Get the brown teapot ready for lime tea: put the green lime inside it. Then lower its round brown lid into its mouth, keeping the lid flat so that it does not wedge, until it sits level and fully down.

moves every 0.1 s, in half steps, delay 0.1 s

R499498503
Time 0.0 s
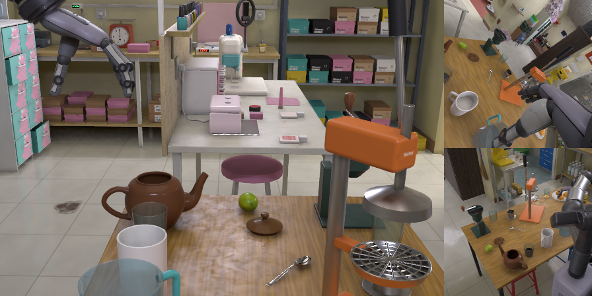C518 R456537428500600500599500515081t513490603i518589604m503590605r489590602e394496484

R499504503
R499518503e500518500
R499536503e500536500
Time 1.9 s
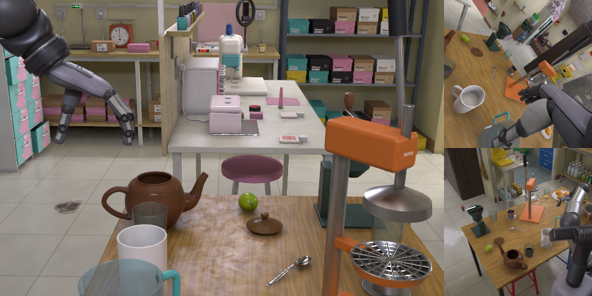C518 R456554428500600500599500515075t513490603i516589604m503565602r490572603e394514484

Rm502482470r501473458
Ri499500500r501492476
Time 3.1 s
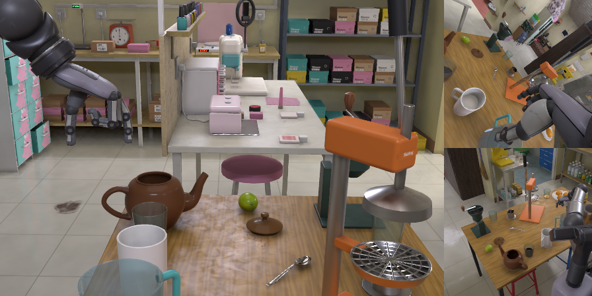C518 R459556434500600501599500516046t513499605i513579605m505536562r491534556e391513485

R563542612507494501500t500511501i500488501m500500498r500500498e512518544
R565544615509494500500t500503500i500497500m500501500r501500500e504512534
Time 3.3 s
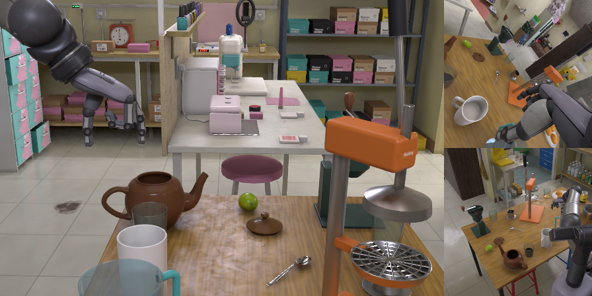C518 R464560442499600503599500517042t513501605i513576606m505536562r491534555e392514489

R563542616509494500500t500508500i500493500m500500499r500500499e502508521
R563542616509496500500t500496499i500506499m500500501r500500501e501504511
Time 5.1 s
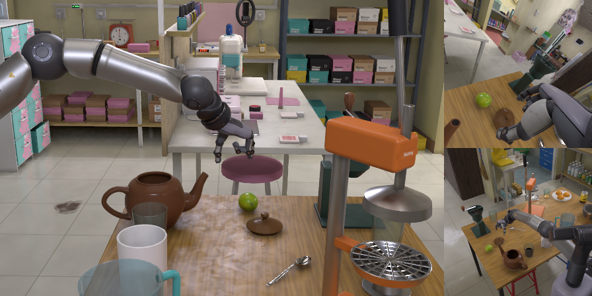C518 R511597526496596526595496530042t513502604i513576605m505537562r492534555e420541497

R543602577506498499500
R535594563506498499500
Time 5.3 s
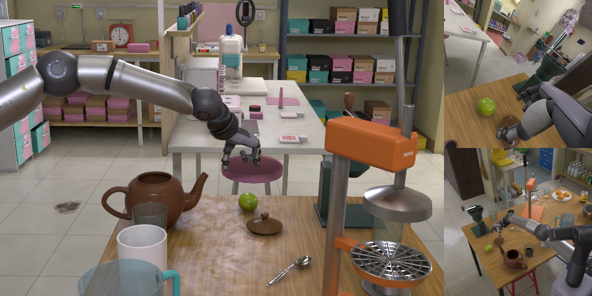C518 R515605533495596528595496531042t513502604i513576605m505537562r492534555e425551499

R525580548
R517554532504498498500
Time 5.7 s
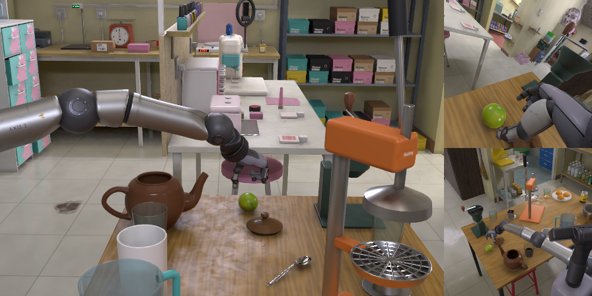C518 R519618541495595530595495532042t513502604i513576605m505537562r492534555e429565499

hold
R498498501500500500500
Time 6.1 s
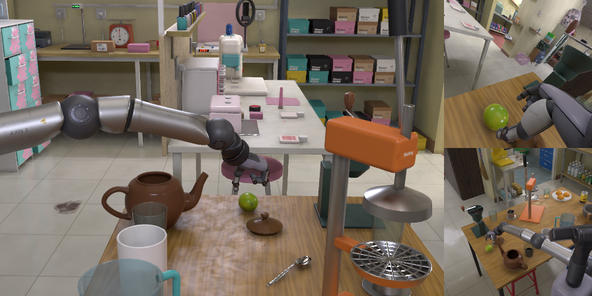C518 R519619542495595530595495532042t513502604i513576605m505537562r492534555e429566499

hold
hold
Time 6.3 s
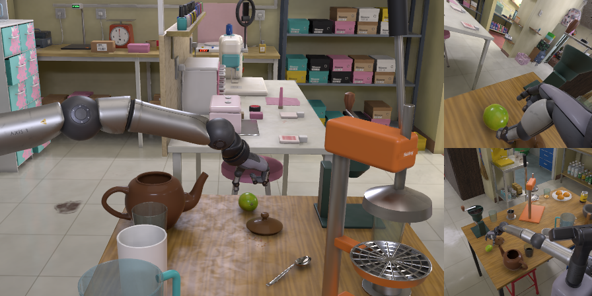C518 R519619542495595530595495532042t513502604i513576605m505537562r492534555e430566499

hold
hold
R496496500
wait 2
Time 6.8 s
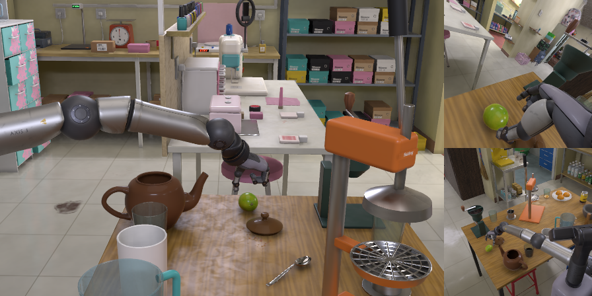C518 R519619542495595530595495532042t513502604i513576605m505537562r492534555e429565499

hold
hold
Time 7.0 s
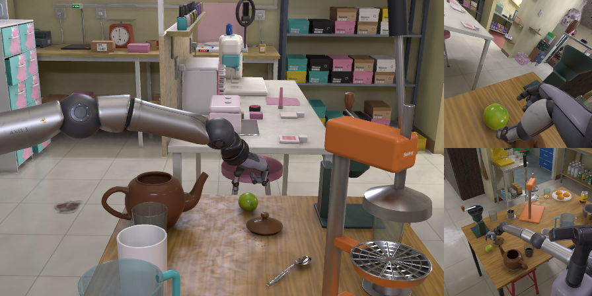C518 R519619542495595530595495532042t513502604i513576605m505537562r492534555e429565499

R497514506t500504500i500496500
R497528511i500495500
R496546518t500508500i500491500m500500498r500500498
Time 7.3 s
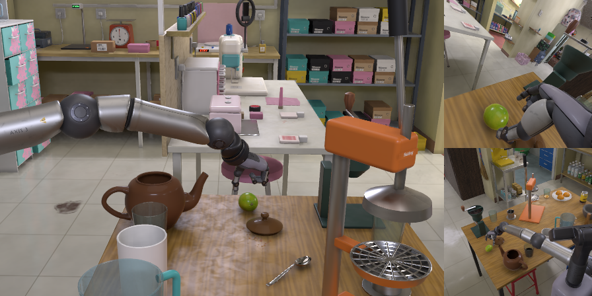C518 R519620542495595530595495532040t513503604i513574605m505537562r492534555e429566499

R497552520t500501500i500498500m500500501r500499500
R496550518t500501500i500501500m500500501r500500501
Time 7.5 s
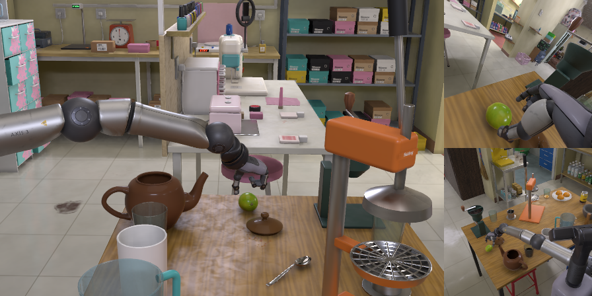C518 R519625544495595530595495532033t513507604i513569605m505537561r492534554e430570500

R496540513m500500501r500500501
R496524509
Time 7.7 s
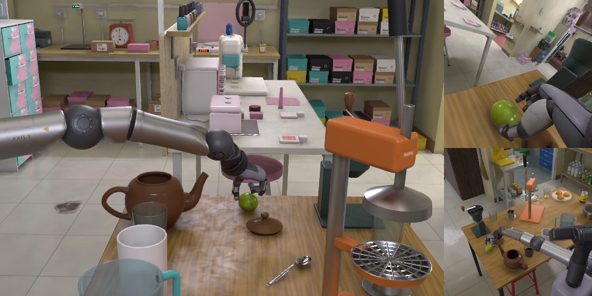C518 R519628545495595530595495532035t513507604i513571605m505537563r492533555e430573500

hold
hold
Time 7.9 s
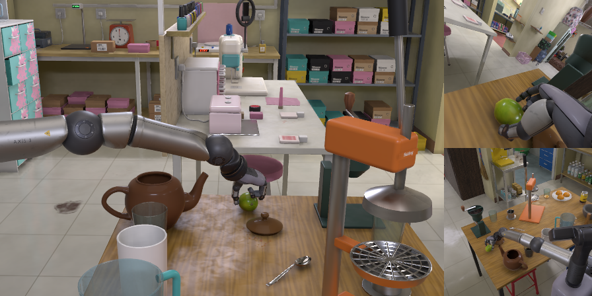C518 R518630546495595530595495532035t513507604i513572605m505537562r492534556e430574500

hold
Rt500504500i500495500
Rt500505500
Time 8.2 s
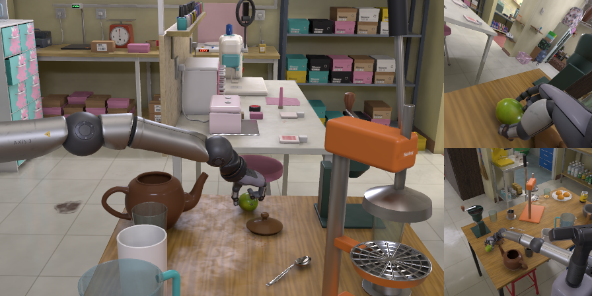C518 R518630546495595530595495532035t513507604i513572605m505537562r492534556e430575500

Rt500505500i500495500
Rt500505500i500495500
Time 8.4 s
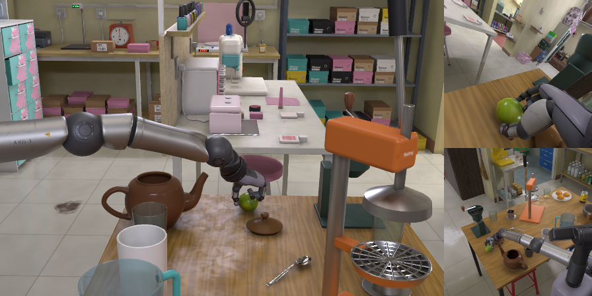C518 R518630546495595530595495532030t513510604i513568605m505537562r492534556e430575500

Rt500501500i500498500
Rt500505500i500494500m500500499r500500499
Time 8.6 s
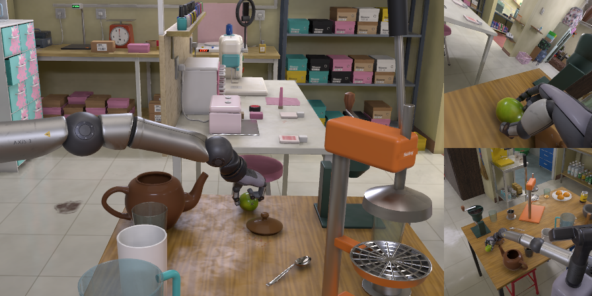C518 R518630546495595530595495532029t513511605i513567605m505537562r492534556e430575500

Rt500510499i500490499m500500497r500500497
Rt501512499i501489499
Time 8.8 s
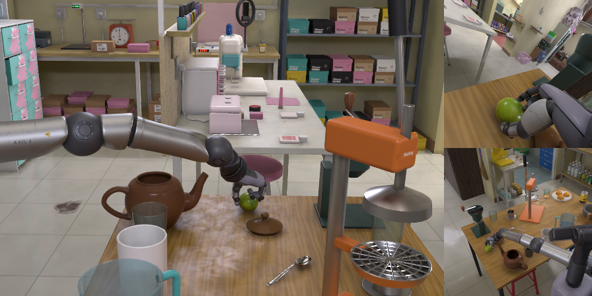C518 R518630546495595530595495532028t513511605i513566605m505537562r492534555e430575500

Rt500513498i501488498m500500497
Ri501488498m500500497r500500498
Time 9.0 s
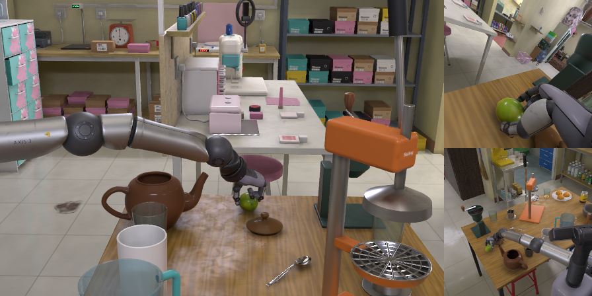C518 R518630546495595530595495532027t513512605i513566605m505537560r492534553e430575500

Rr500500498
Ri501488498m500500497r500500498
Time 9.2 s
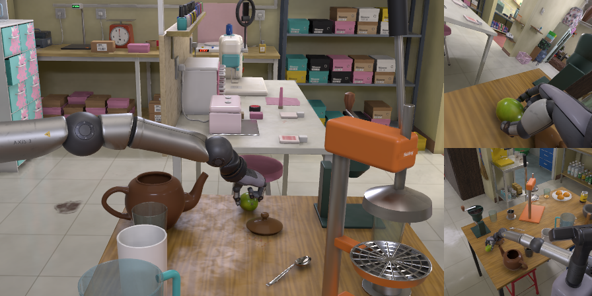C518 R518630546495595530595495532026t513513604i512565605m505537557r492534551e430575500

hold
Rm500500498r500500498
Rm500500498
hold
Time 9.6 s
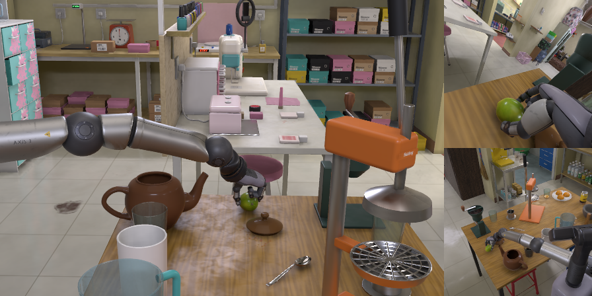C518 R518630546495595530595495532026t513513604i512565605m505537554r492534549e430575500

Rm500501498r500501498
Re504498491
R499488498
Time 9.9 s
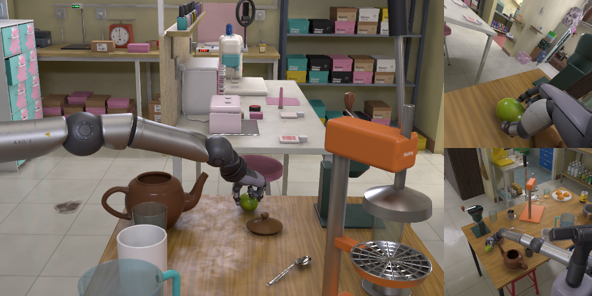C518 R518630546495595530595495532026t513513604i512565605m505538553r492535548e430574500

R500466491499498498500
R500434487497494499500r500501499
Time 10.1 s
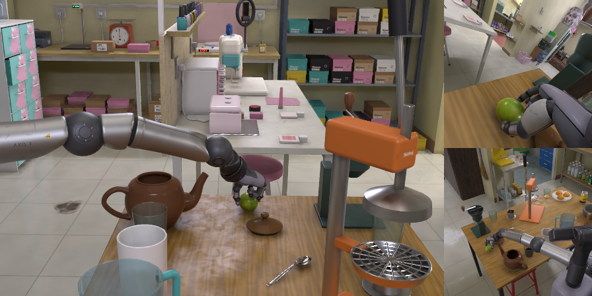C518 R518629545495595530595495532026t513513604i512565605m505538553r492535548e430573499

R498400483496492497500
R493376486494488497500
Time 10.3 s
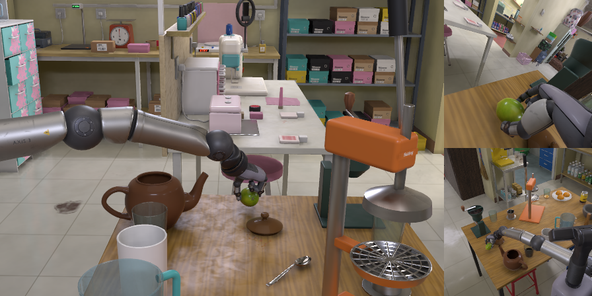C518 R518622544495595529594495534026t513513604i512565605m505538553r492535547e430568498

R489362492489484497500
R475360500486478494500
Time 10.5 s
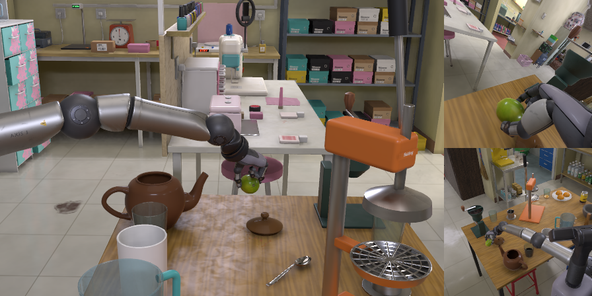C518 R518611543495596527592494538026t513513604i512565605m505538553r492536547e429562498

R455366501486476494500e467402506
R430382496486474494500e441370508
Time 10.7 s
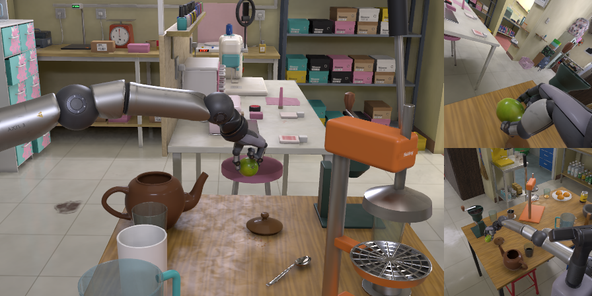C518 R516600543495597522590494544026t513513604i512565605m505538553r492536547e427556499

R401408484486472494500e419350504
R378442474483470493500e403352487
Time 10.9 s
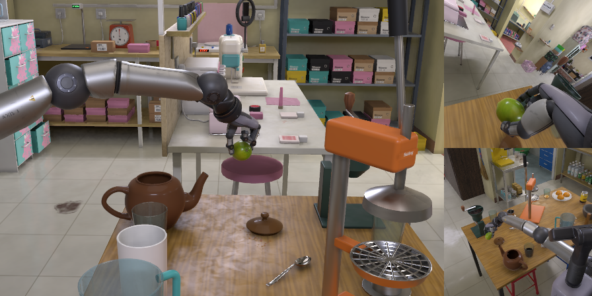C518 R509592542495598518586495551026t513513604i512565605m505538553r492536547e421544499

R364470465483472493500e398364472
R358488461483472493500e396384462
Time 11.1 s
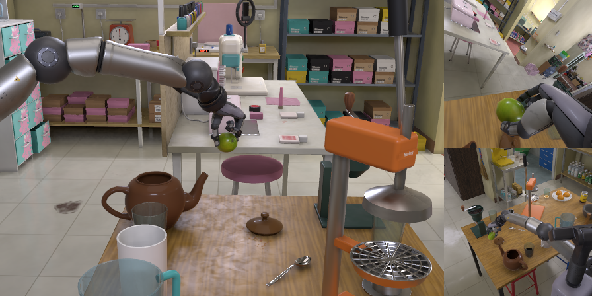C518 R499588538496599513581495558026t513513604i512565605m505538553r492536547e413532497

R357500460483470493500e401404457
R359510459484470495500e406420454
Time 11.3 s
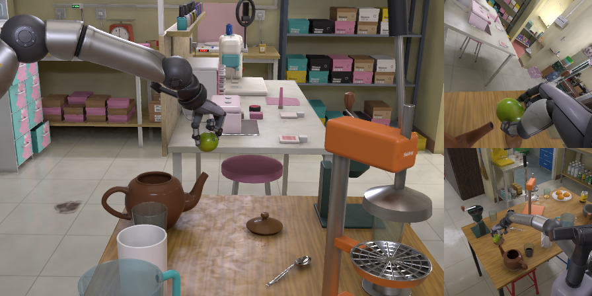C518 R487588535498600508576496564026t513513604i512565605m505538553r492536547e404523494

R363518459487476496500e414434452
R377524463489482497500e426448453
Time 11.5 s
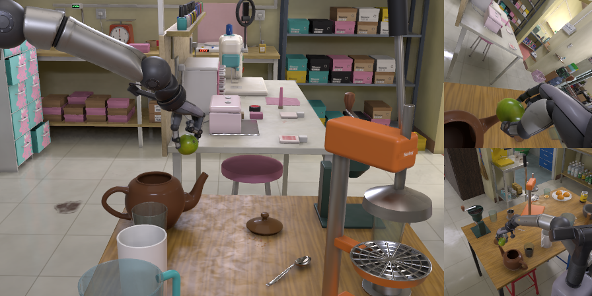C518 R476589531499600504571498570026t513513604i512565605m505538553r492536547e397517490

R400526469492486497500
R430524478
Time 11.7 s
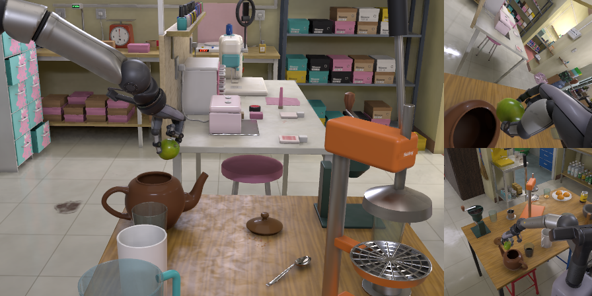C518 R466591528501600501568499573026t513513604i512565605m505538553r492536547e391513486

R462516488496494502500
hold
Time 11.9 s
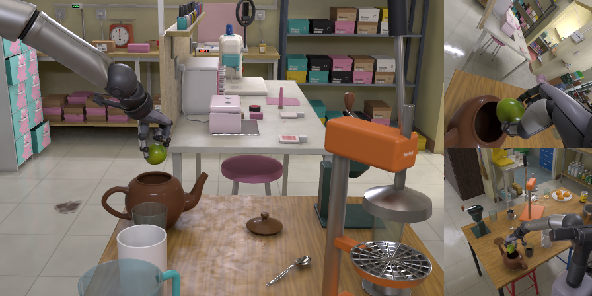C518 R462593526500600500566499575026t513513604i512565605m505538553r492536547e389512484

hold
hold
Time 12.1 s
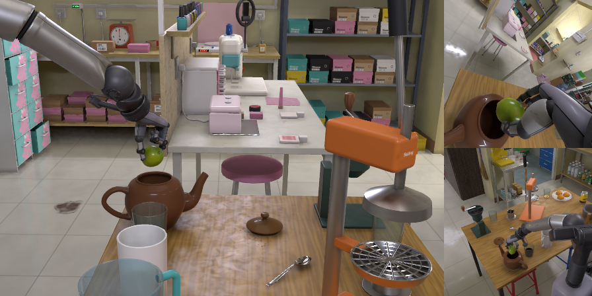C518 R462594526500600500566500575026t513513604i512565605m505538553r492536547e389512484

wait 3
R501500502
hold
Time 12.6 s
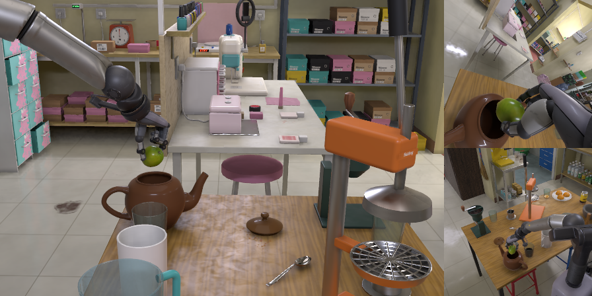C518 R462594526500600500566500575026t513513604i512565605m505538553r492536547e389512484

hold
hold
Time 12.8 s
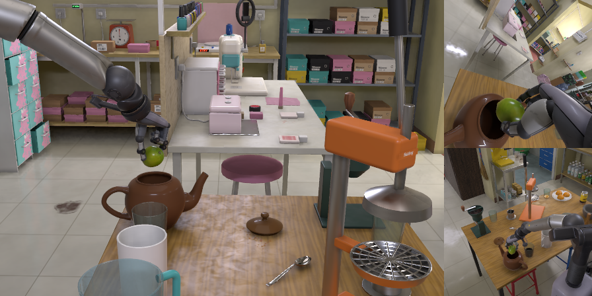C518 R462594526500600500566500575026t513513604i512565605m505538553r492536547e389512484

R500516500
R500536500
R500556500
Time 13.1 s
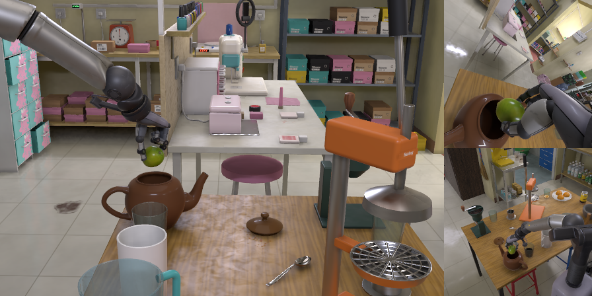C518 R462595526500600500566500575026t513513604i512565605m505538553r492536547e391512484

R499562503t499511498r500501500
R499558503
